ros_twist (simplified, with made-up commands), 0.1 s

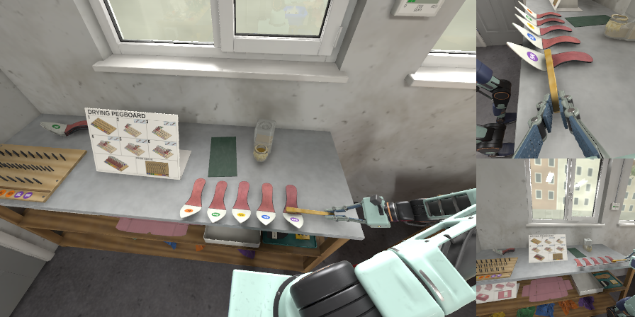R 377 -189 29, 16 78 -60, 97 -2 24, 13. Base. Head 6 49. Camera -2 143 758, 66 7 -75, 10 -99 0

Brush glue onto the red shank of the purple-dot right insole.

twist: {linear: {x: -0.005, y: -0.095, z: 0.005}, angular: {x: 0.00, y: 0.00, z: 0.00}}
gripper: {position: 0.009}
cmd_vel: {linear: {x: 0.000, y: 0.000}, angular: {z: 0.00}}
head: {pan: 0.00, tilt: 0.00}
